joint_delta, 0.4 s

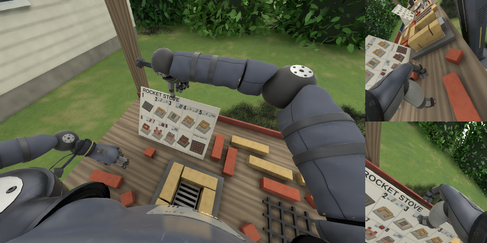R joints 95 -6 -91 78 59 -92 93, 550 135 1092, -1 0 -100, 99 -16 -1, 43, tips 15 18 124, 24 75 125, 6 76 126, -10 40 66, -22 40 59. L joints 72 104 -114 123 116 -42 -90, 237 355 886, 0 0 -100, -14 99 0, 62, tips 15 -8 124, 24 -85 125, 6 -85 125, -10 -41 66, -21 -39 60. Torso joints 760. Base. Camera 122 15 1463, 59 12 -80, 21 -98 0

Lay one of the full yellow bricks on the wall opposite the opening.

R506510507513504493498515t500491500i500510500m500510500r500500500l501499501 L500500500501499500501504t500502500i500498500m500498500r500500500l500500500 B500500500
